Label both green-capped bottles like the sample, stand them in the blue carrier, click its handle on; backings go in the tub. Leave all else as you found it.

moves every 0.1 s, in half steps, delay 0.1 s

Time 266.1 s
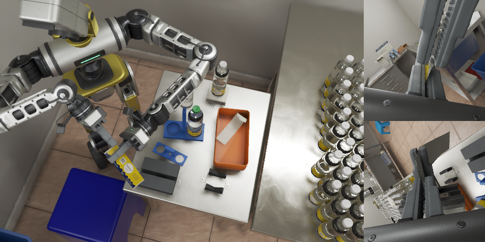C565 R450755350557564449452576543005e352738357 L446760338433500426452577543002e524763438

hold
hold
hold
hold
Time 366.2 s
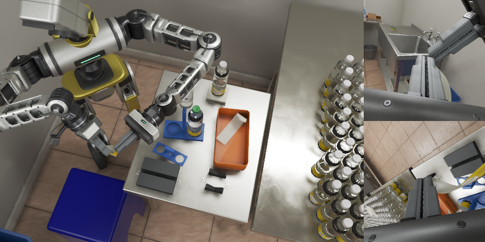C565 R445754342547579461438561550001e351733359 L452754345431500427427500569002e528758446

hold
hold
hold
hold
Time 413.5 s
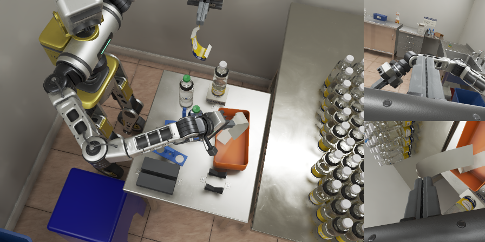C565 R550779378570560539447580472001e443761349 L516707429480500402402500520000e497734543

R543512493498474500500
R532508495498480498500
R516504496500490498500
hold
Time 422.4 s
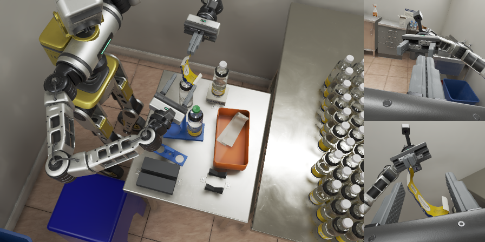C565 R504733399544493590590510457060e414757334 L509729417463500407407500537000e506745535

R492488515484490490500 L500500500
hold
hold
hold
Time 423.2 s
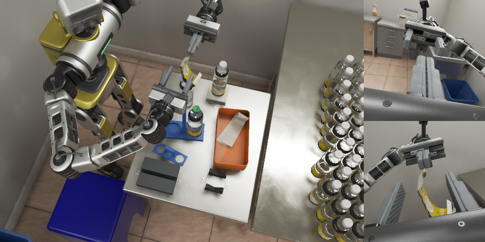C565 R503731402538500593593500462060e416755335 L509729417463500407407500537000e506745535

hold
hold
hold
hold
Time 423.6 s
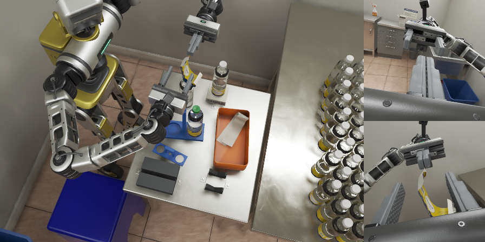C565 R503731402538500593593500462060e416755335 L509729417463500407407500537000e506745535

hold
hold
hold
hold
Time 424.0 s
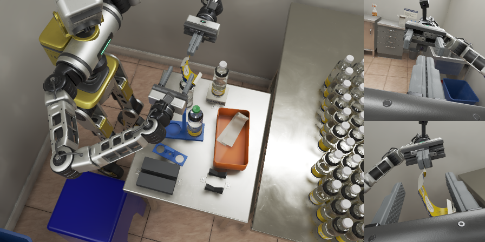C565 R503731402538500593593500462060e416756335 L509729417463500407407500537000e506745535

hold
R503506508500500498484
R505512517
R506516527
R509516533
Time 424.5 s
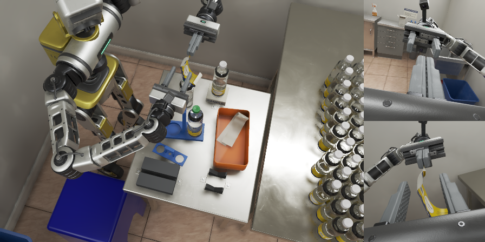C565 R503732404538500593593500462044e417756335 L509729417463500407407500537000e506745535

R511510535
R513504534e519490507
R513500532
R513500530
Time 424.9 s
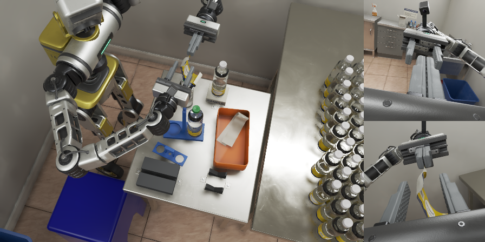C565 R506734412537500593593500463044e421755337 L509729417463500407407500537000e506745535

R510500525
R507500519
R503500510
hold
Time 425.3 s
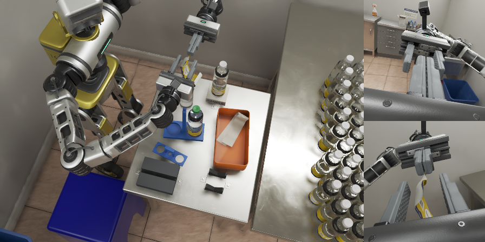C565 R508735417538500593593500462044e423755338 L509729417463500407407500537000e506745535

hold
R500500500500500500460
R500500500500500500460
R500500500500500500473
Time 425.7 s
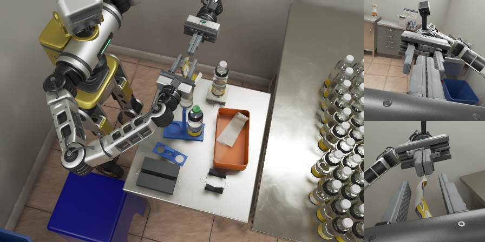C565 R508735417538500593593500462014e424755338 L509729417463500407407500537000e506745535

hold
hold
hold
hold
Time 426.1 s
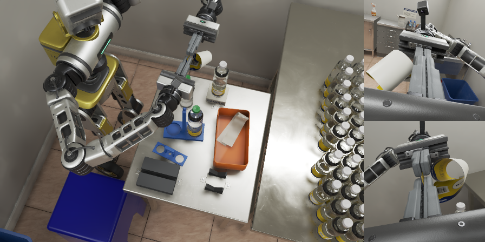C565 R508735417538500593593500462002e424755338 L508729417462500407407500538000e506745535

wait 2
L504500499500500500510
hold
L502500500
hold
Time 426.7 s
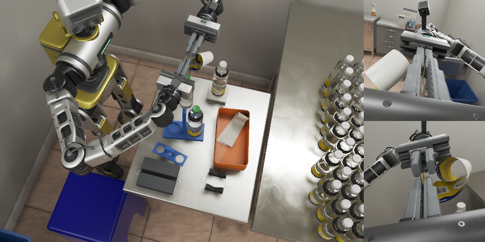C565 R508735417538500593593500463002e424755338 L509729417462500407407500538010e506745534

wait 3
L500496500501500506500
L500490500504500514500
L502484500509500521500e494478499
L502480500512500528500e491472497
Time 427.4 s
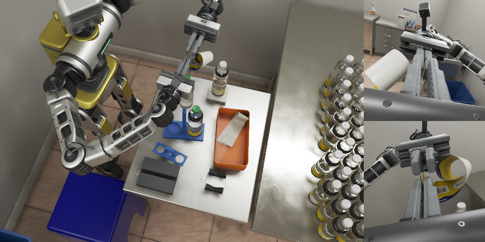C565 R508735417538500593593500462002e424755338 L509728417462500407407495538010e506745534

L504478497513500534500
L507478495516500540500
L509480495519500544500
L512484496519500546500
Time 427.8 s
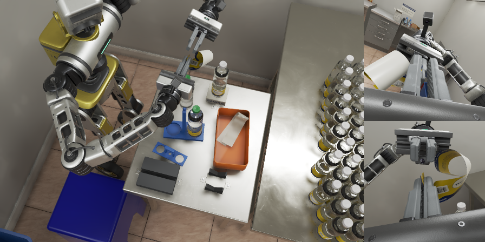C565 R508735417538500593593500462002e424755338 L510723417462500407414464535010e504738532

L516486496519498548500
L515484494520500550500
L513486494517500542500
L509490495513500530500e495480491
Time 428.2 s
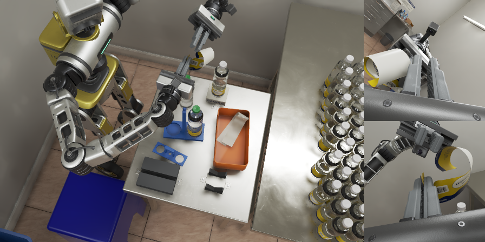C565 R508735417538500593593500462002e424755338 L513720416462500407430435529010e503735531

L506494497509500519500
hold
hold
hold
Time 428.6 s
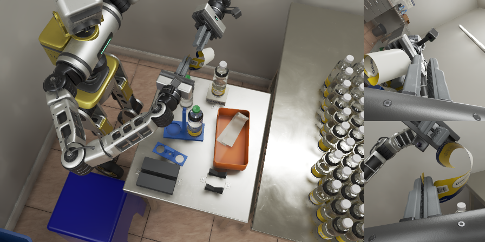C565 R508735417538500593593499462002e424755338 L514719415462500407441423524010e502732529

hold
hold
L500502500
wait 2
L506500497504500512500
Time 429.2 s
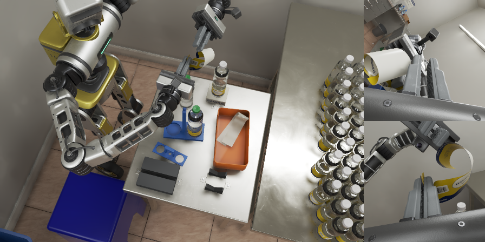C565 R508735417538500593593500462002e424755338 L514719415462500407440423524010e503733529

L511500492510500527500
L519500489517500542500
L522500486522500551500
L524500486523500555500
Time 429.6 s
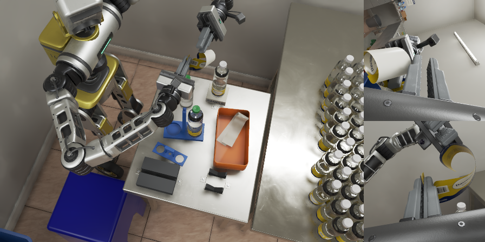C565 R508735417538500593593500462002e424755338 L517719413462500407460410516010e503732527

L524500486523500557500
L526502486523500559500e495484470
L526504486525500557500
L524512484525500557500
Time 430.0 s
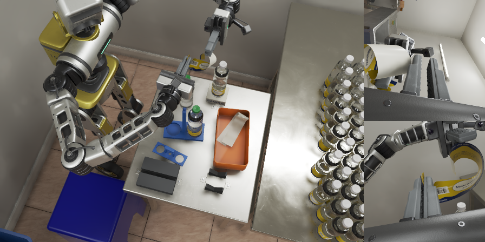C565 R508735417538500593593500462002e424755338 L523720410462500407502400499010e503729521

L524520486523498557500
L526526486523498557500
L524524486523500557500
L522524486523500557500
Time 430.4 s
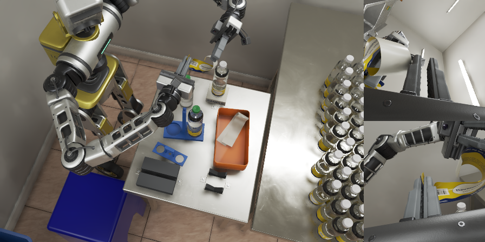C565 R508735417538500593593500462002e424755338 L529724407463500407548414481010e504729514

L522526486523500555500
L521532489519500548500e504506475
L517536489516500538500
L515538490513500530500
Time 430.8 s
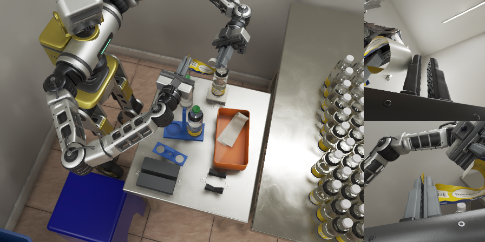C565 R508735417538500593593500462002e424755338 L533731404462500407574440470010e505731509

L513540490510500527500
L513540490509500521500
L513540490509500517500
L515536492503500510500
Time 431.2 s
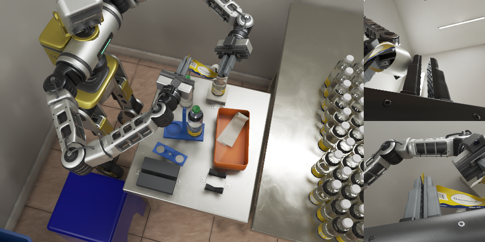C565 R508735417538500593593500462002e424755338 L536740402462500407583456466010e507736505

L517532493501500504500
L517530493
L517530493
L515530494
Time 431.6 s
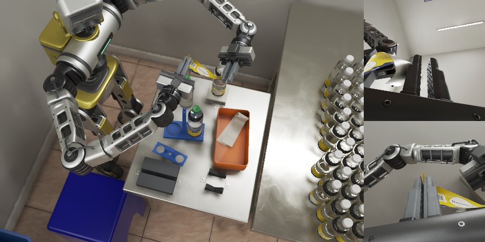C565 R508735417538500593593500462002e424755338 L539746401462500407584458466010e508741502

L515530494
L513524494
L509516495
L504508497
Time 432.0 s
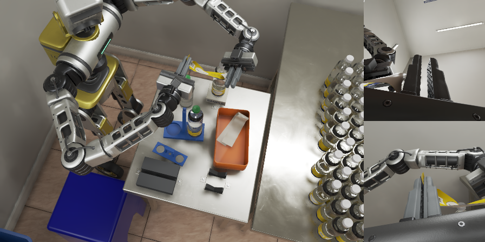C565 R508735417538500593593500462002e424755338 L542752399462500407584458466010e509745498

hold
hold
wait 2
L502498500
hold
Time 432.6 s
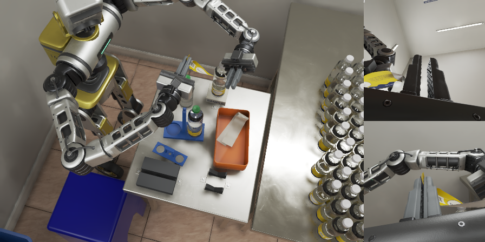C565 R508735417538500593593500462002e424755338 L542752399462500407584458466010e509745498

hold
hold
R501500506 L497502496
R502500512 L497502490
R501500520 L493502483
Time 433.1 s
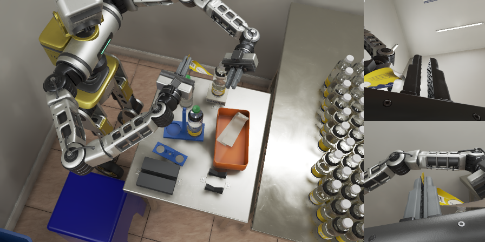C565 R508735418537500593593500463002e424755338 L542752399462500407584458466010e509746497

R502500524 L490504477
R498498525 L490504475
R495498521 L493506479
R486496516 L495510483
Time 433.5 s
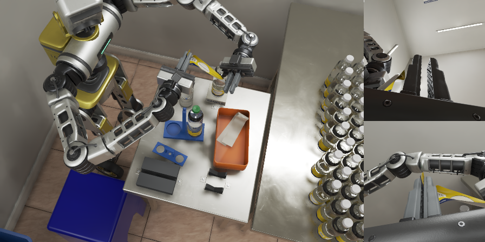C565 R508734422538500593593500462002e426754339 L541752395462500407584458466010e509746495

R482496513 L498516486
R477494510 L500518490
R475494510 L501518494
R475494510 L501516496
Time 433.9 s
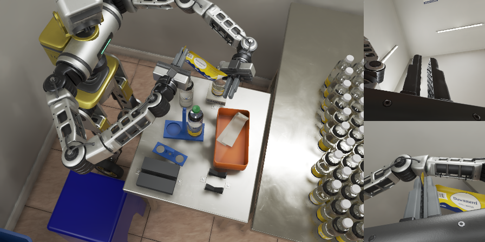C565 R504733425538500593593500462002e423753338 L540756391462500407584458466010e509749492

R477494510 L501512496
R481494507
R487496506
R492498503
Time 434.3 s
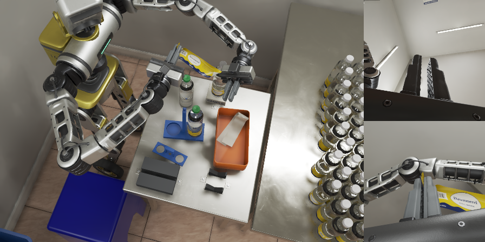C565 R499732427538500593593500462002e421752337 L540758391462500407584458466010e509750491

hold
hold
hold
R496498501
R492494503
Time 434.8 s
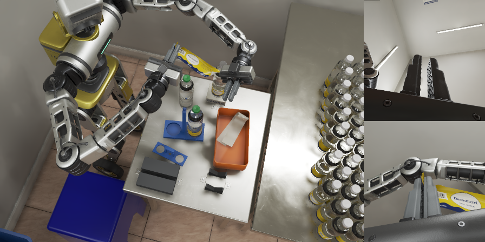C565 R498732427538500593593500462002e421752337 L540758391462500407584458466010e509750491

R487490506
R481488509
R479486509
R481486507
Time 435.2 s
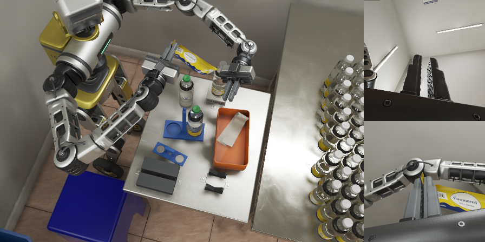C565 R496730428538500593593500462002e419751337 L540758391462500407584458466010e509750491

R485488506
R490492503
hold
R498500500 L502500502500500498500
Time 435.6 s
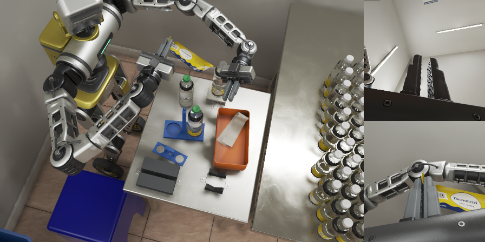C565 R493728430538500593593500462002e418750337 L540758391462500407584458466010e509750491

L506492515496500488500
L513482530490500475500
L520468550484500460500
L522462561478500449540
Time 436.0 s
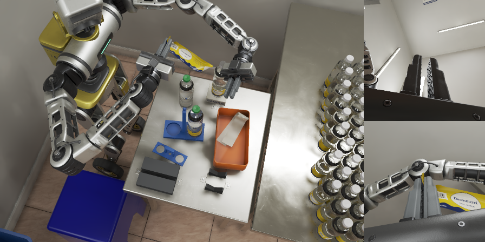C565 R492728430538500593593500462002e417750336 L542755395462500407578445468010e510748496

L515464569475500439540
L503468572471500432540e500474569
L491474574470500426530
L483478575468500422500
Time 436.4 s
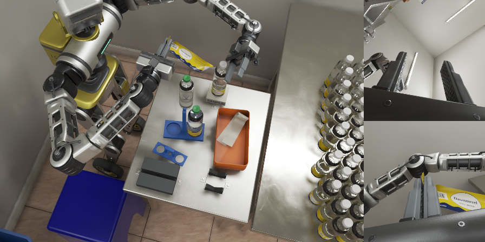C565 R492728430538500593593500462002e417750336 L545748408463500407549415480050e510745506

L481480574468500420500
L479482572468500420500
L465484564468502422500e483500577
L450488554470502422500
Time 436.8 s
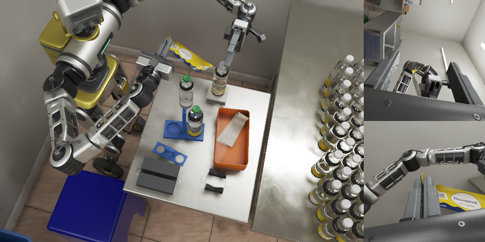C565 R492728430538500593593500462002e417750336 L540744426463500407485401506070e507744529

L436492544468500422500
L427492537468500420500
L425494536468502422500
L423492536468502422500e469516561
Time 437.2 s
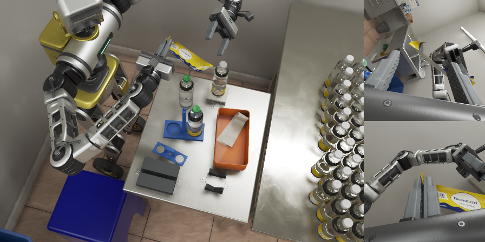C565 R492728430538500593593500462002e417750336 L525742435463500407433430526070e501747545

Re496492501 L422494534468500422500
L424494534470500424500
L439496527477502439500
R500500500 L459498520483502456500
